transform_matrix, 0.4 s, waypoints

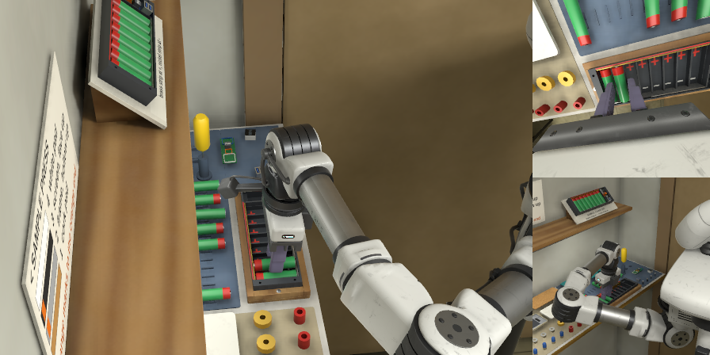R 608 -189 37, 10 -2 -99, -21 -98 0, 24. Camera 899 635 1021, -23 -69 -68, -95 32 0
matrix: 0.972 -0.209 0.104 0.608 -0.208 -0.978 -0.022 -0.189 0.106 0.000 -0.994 0.037; gripper: 0.024

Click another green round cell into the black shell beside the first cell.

matrix: 0.978 -0.206 0.003 0.607 -0.206 -0.977 -0.056 -0.196 0.015 0.054 -0.998 0.050
